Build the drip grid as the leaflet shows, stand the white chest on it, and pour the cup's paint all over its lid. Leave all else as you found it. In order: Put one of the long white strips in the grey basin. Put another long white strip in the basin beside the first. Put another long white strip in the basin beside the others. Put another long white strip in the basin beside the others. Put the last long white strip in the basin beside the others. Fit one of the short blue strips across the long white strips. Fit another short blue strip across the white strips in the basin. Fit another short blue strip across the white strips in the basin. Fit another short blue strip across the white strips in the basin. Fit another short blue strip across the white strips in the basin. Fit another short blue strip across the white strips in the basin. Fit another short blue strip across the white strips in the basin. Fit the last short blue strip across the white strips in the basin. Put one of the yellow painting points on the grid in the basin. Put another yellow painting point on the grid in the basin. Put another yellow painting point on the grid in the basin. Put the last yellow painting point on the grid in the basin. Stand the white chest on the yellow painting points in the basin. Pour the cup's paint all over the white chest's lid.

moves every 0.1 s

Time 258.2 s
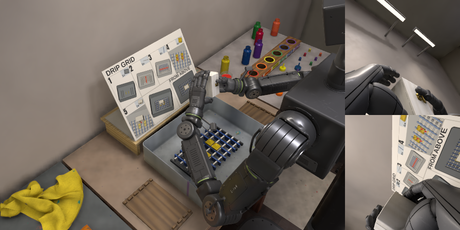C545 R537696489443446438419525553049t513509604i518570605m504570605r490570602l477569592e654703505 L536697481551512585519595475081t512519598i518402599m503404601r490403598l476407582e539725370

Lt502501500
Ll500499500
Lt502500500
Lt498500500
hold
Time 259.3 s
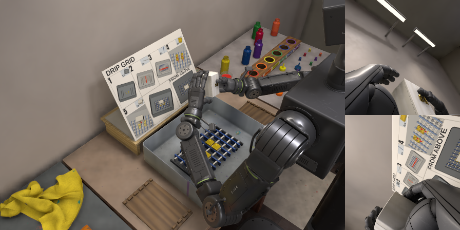C545 R537696489443446438419525553049t513508605i518570605m504570606r490570602l477569592e654703505 L534697479551512585519595475081t512521598i518401598m503401599r490400596l476403579e539726369

R501499498 L470494468e490494480
R501502495504500497500 L471497468497501503500e482490474
R500506492508499494500 L475499470493502506500
R500509489513498491500 L478503471487502510500
R500511487515497489500 L479507469484503512500
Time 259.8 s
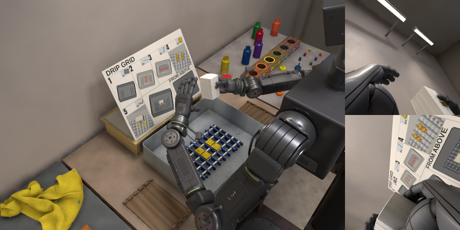C545 R537698487440454434420526555049t513508605i518570605m504570606r490570602l477569592e654701506 L522696467551521583513594468081t512521598i518401598m503401599r490400596l476403579e531721358

R501512486517496488500 L479509467482503514500
R500513485518496488500 L478510466482504515500
R500513484519496487500 L478510466482504515500e468459467
R500513485519496487500 L478510467482504515500
R500513484519496487500 L478510467481504515500
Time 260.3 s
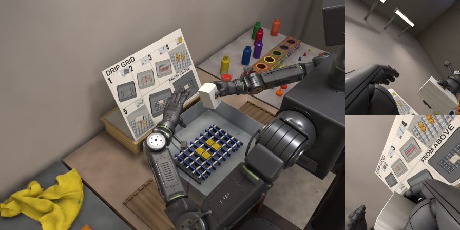C545 R536704481438481424422526557049t513508605i518570605m504570606r490570602l477569592e654695511 L513701454548550572494584446081t512521598i518401598m503401599r490400596l476403579e517705342

R500513484519496487500 L478511467481504515500
R500513484519496487500t501515499i499491500m499495499 L479511467481504515500
R500513484519496487500 L479511467481503514500
R500513484519496487500 L479511467481503514500
R500513483519496487500 L479511467481503515500
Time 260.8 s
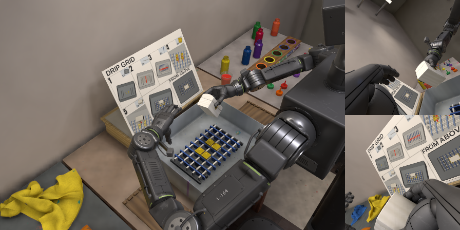C545 R536712473443518420424525560049t513509605i517570606m502570606r490570602l477569592e649688515 L502708438536579550473560425081t512521598i518401598m503401599r490400596l476403579e510688333

R500513483519496487500 L479511467482504515500e490465488
R500513483519496487500 L480511467482504515500
R500513483519496487500e474490506 L480511467481504515500
R500513483519497487500e471491504 L480512468481504515500
R499513483519497487500 L480512468481504515500
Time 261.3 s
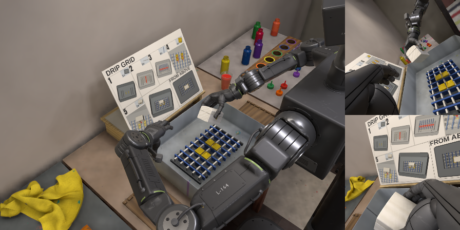C545 R536719466454550427425523562049t513509605i517570606m502570606r490570602l477569592e640684518 L492714423518595525458530414081t512521598i518401598m503401599r490400596l476403579e506675329

R499513483518496487500 L480512469482503514500
R499513484518496487500 L482511470483503513500
R499512486519496487500 L485509475485503512500
R499511487519496488500 L490505483490502508500
R500512489519496488500e461491494
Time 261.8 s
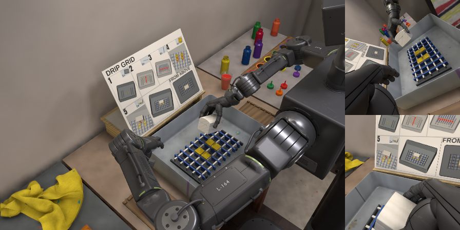C545 R535726460470576442426520564049t513509605i517570606m502570606r490569602l477569592e625682517 L483719411501600501451502413081t512521598i518401598m503401599r490400596l476403579e506669327

R500519488516497489500e464497491 Le499497501
R500529488514497490500e468504488 L502499500
R500538489512498491500t500515498m501495499e473512485
R500541493511498493500e478514485
R501537496509498494500
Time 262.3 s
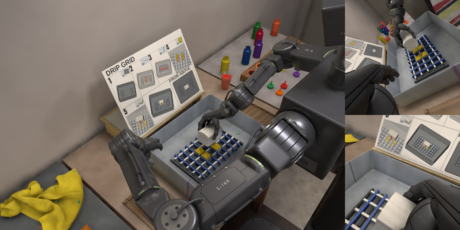C545 R535737457484589457426518565049t513509605i517570606m503570606r490569602l477569592e612684513 L483719410500600500451500413081t512521598i518401598m503401599r490400596l476403579e505668327

R501529498507498495500
R501518499505499497500
R501508500
hold
hold
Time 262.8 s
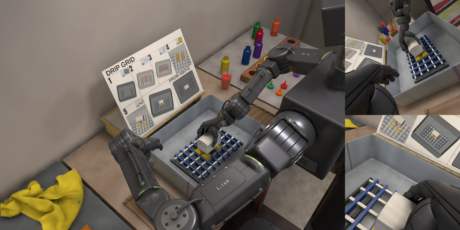C545 R535747456489593465426516565049t513509605i517570606m503570606r490569602l477569592e609687510 L483719410500600500451500413081t512521598i518401598m503401599r490400596l476403579e505668327

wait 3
R502499501 L502499501
Rt499515498
hold
L502500500
hold
R501499500
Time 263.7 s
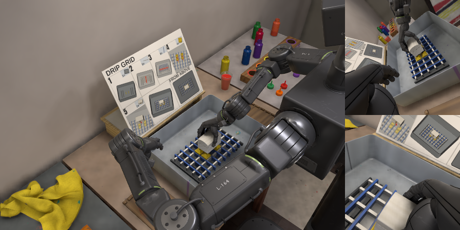C545 R535747456489593465426516565049t512509604i517570606m503570605r490570602l477569592e609687510 L483719411500600500451500413081t512521598i518401598m503401599r490400596l476403579e505668327

hold
R501500500501500501500
R501501499502500502500
R502502499503500503500
R502503499504500504500
R502503499504500505500
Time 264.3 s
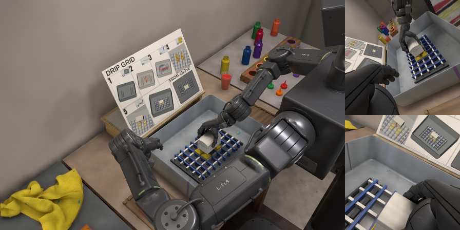C545 R535748456487593467425513565049t512509604i517570606m503570605r490570602l477569592e610688509 L483719411500600500451500413081t512521598i518401598m503401599r490400596l476403579e505668327

R501503499503500504500
R501504499502500503500
R501504500
R502505500501500501500
R502504500
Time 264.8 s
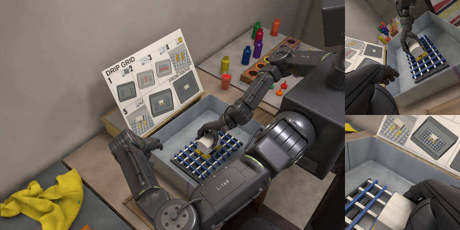C545 R535750456483594471425507566049t512508604i517570606m503570605r490570602l477569592e610690508 L483719410500600500451500413081t512521598i518401598m503401599r490400596l476403579e505668327

R502503500
hold
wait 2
R501500500
R501501501t501512499i500493499m500496499
Rt500504500i500498500m500499500r500499500
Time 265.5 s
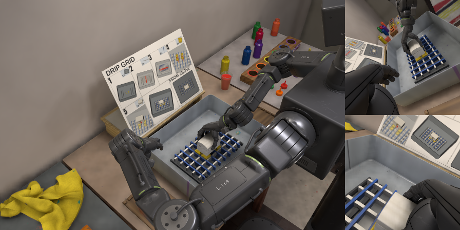C545 R535751456483594471425507566049t512508604i517570605m503570605r490569602l477569592e610690508 L483719410500600500451500413081t512521598i518401598m503401599r490400596l476403579e505668327

Rt500499500i500501500m500501500r500501500l500501500
R501500500i500501500m500502500r500502500l500502500
Rt500498500i500502500m500502500r500503500l500503500
Rt500498500i500503500m500503500r500503500l500503500
Rt500494500i500506500m500506500r500506500l500504500
Rt500490500i500511500m500510500r500511500l500509498
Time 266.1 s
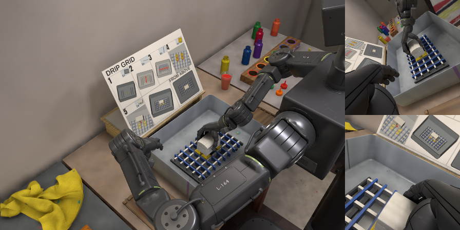C545 R535751456483594471425507566059t512503604i517575606m503575606r490575602l477574592e610690508 L483719411500600500451500413081t512521598i518401598m503401599r490400596l476403579e505668327

Rt500488500i500510500m500512500r500513500l500510496
Ri500508500l500509496
hold
Rl499505498
Rm501500500
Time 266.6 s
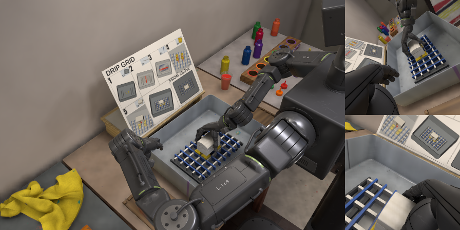C545 R535751456483594471425507566080t512493604i517586605m503586606r490586602l477584588e610690508 L483719410500600500451500413081t512521598i518401598m503401599r490400596l476403579e505668327

hold
hold
R501490500
R501479500e497487506
R501467500e496482508
R502461500t500501500i500499500m500499500r500499500e496479509
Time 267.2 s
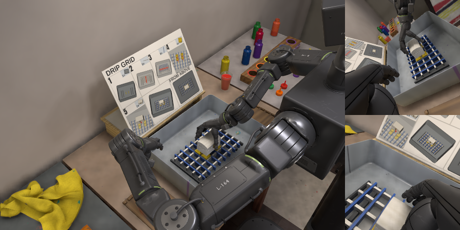C545 R535746456483594471425507566080t512493604i517585605m504585606r490586602l477585587e610687509 L483719410500600500451500413081t512521598i518401598m503401599r490400596l476403579e505668327

R503461502500500501500t500505501i501500500e499480509
R506464507500502502500t500510502i500498501m500498500e504482510
R513475520500507505500t501500500i501500500m499500500e519490513
R521487535499512508500t500497500e537497516
R528496547499516511500i500502499m500501500e552502517
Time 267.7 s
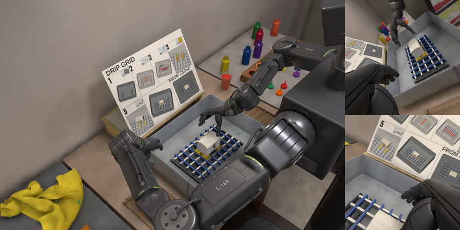C545 R537733460478593472428504569073t513498605i518583606m503584606r490585602l477585587e615681515 L483719410500600500451500413081t512521598i518401598m503401599r490400596l476403579e505668327

R531499553499518513500i500504499e560502515
R531500552499518513500e559501511
R530500549499518513500e556501506
R529501547499518512500i500501500e553500503
R528501547500519513500e549499500
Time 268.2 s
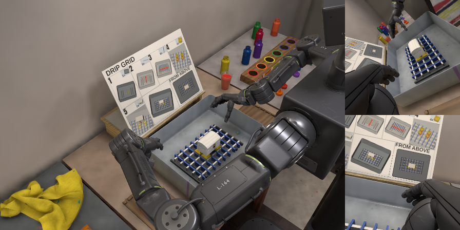C545 R550732484453586480450493587079t512494604i518586605m503585606r490585602l477585587e640682519 L483719411500600500451500413081t512521598i518401598m503401599r490400596l476403579e505668327

R529501549500519513500
R529501550500519514500i500499500
R530501551499519513500
R530501551499519513500
R530501551499519513500e532491494
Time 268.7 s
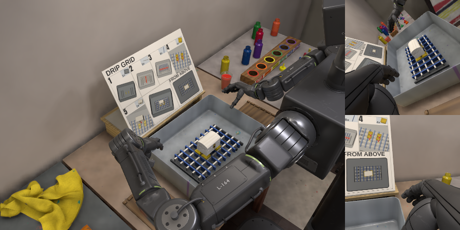C545 R560732504435576494476487596078t512494604i518584606m503585606r490585602l477585587e660680517 L483719411500600500451500413081t512521598i518401598m503401599r490400596l476403579e505668327

R530502551500520513500e527491495
R528503548500520514500e521493496
R526504545499519514500e517499494
R525508544499518513500e515504493
R525513543499517512500e516513488
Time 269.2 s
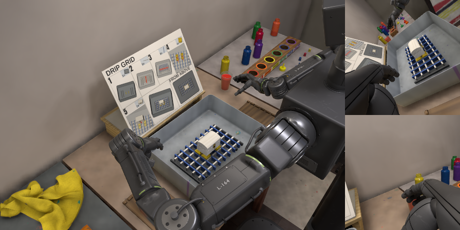C545 R572733525422562513506487599078t512494604i518584605m503585606r490585602l477585587e669678514 L483719411500600500451500413081t512521598i518401598m503401599r490400596l476403579e505668327

R523518542500517511500e519530478
R523522541500517511500e521545466
R522526540499518512500e518557456
R523528540499519513500e511561450
R516527537499520513500e496561450 L501499499
